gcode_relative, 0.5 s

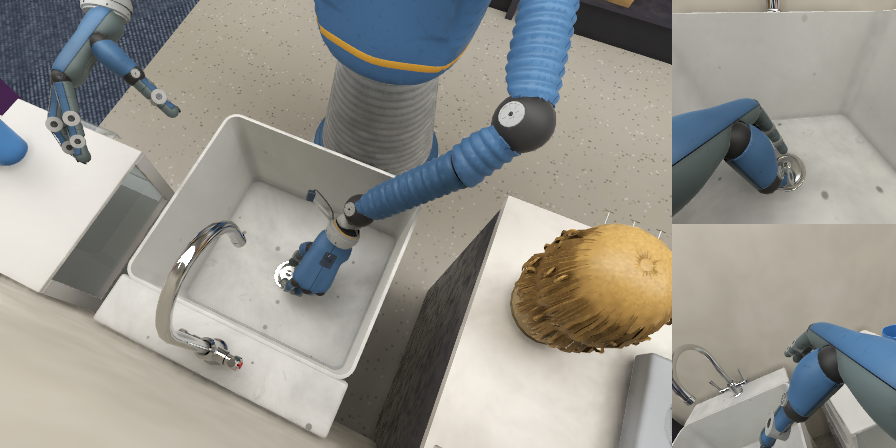R 737 -306 1091, 42 68 -60, 88 -47 8, 154, tips 26 -17 196, 37 167 199, 7 168 200, -22 168 194. L 760 9 601, 7 -48 -87, -99 -15 0, 20, tips 25 -41 198, 29 -104 200, 11 -70 119, -18 -65 106. Camera 1000 263 1771, -34 -16 -93, -42 91 0

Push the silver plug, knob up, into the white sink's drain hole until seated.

T2 G91 G1 X-3.1 Y14.3 Z109.9 A-2.4 B-0.5 C-0.1 S16.0
T2 M100 (thumb) 0.7 -1.5 0.0
